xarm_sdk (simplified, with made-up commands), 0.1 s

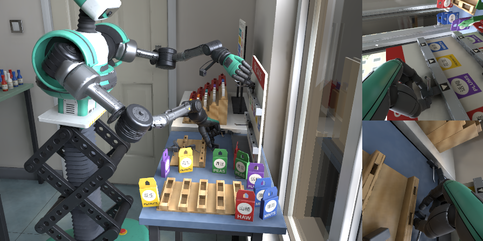R 508 113 12, 31 -10 -94, 32 95 0, 8, tips 15 30 124, 15 63 126, 7 44 74, -10 40 66, -22 39 60. L 653 48 293, 83 1 -56, -2 100 -2, 6, tips 15 -32 124, 16 -62 125, 6 -45 63, -10 -42 56, -22 -42 51. Base. Camera 528 -1213 583, -11 94 -33, 99 11 0
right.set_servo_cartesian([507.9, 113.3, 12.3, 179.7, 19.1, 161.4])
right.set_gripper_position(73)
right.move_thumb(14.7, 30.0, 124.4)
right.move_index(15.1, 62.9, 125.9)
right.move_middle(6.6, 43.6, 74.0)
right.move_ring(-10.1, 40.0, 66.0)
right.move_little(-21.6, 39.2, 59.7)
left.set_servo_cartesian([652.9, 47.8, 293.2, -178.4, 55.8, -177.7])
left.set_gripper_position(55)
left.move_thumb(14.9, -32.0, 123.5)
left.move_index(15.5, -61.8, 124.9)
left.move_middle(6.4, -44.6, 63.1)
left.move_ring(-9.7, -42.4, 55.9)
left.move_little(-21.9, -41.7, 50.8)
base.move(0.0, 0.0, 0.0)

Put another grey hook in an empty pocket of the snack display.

right.set_servo_cartesian([507.7, 113.5, 10.7, 179.7, 19.1, 161.5])
right.set_gripper_position(74)
right.move_thumb(14.9, 29.9, 124.4)
right.move_index(14.7, 63.2, 125.9)
right.move_middle(6.6, 43.5, 73.9)
right.move_ring(-10.4, 40.4, 65.9)
right.move_little(-21.3, 39.3, 59.7)
left.set_servo_cartesian([652.2, 48.0, 286.7, -178.3, 55.8, -177.7])
left.set_gripper_position(5)
left.move_thumb(15.9, -43.9, 119.8)
left.move_index(17.1, -50.7, 121.0)
left.move_middle(6.4, -44.7, 63.1)
left.move_ring(-10.7, -42.3, 55.6)
left.move_little(-21.6, -41.7, 50.7)
base.move(0.0, 0.1, 0.0)
